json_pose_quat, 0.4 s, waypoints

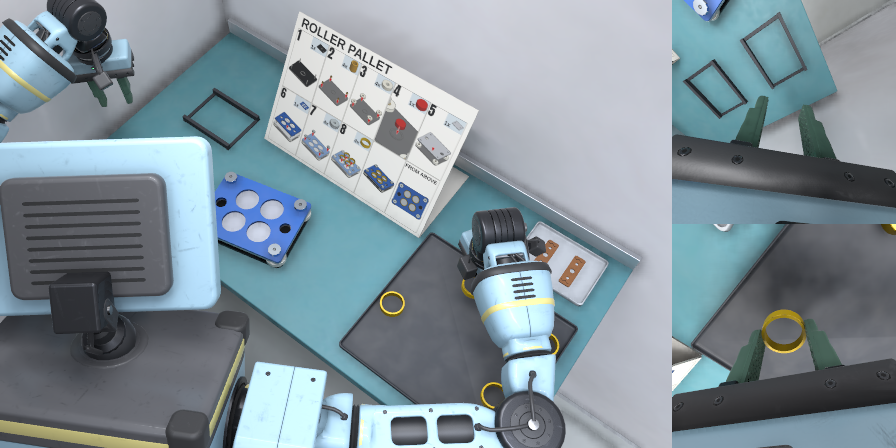R 423 -529 65, 1 1 -100, -88 -47 -1, 46. L 626 180 252, 0 0 -100, -29 96 0, 36. Base. Camera -142 -366 1231, 49 9 -87, 14 -99 -2
{"right": {"position": [0.423, -0.529, 0.065], "rotation": [0.008, -0.857, 0.515, 0.000], "gripper": 0.046}, "left": {"position": [0.626, 0.180, 0.252], "rotation": [0.002, -0.149, 0.989, 0.001], "gripper": 0.036}, "base": [0.000, 0.000, 0.000]}

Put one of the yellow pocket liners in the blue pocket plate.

{"right": {"position": [0.447, -0.445, 0.091], "rotation": [0.007, -0.857, 0.515, 0.000], "gripper": 0.037}, "left": {"position": [0.627, 0.180, 0.251]}}
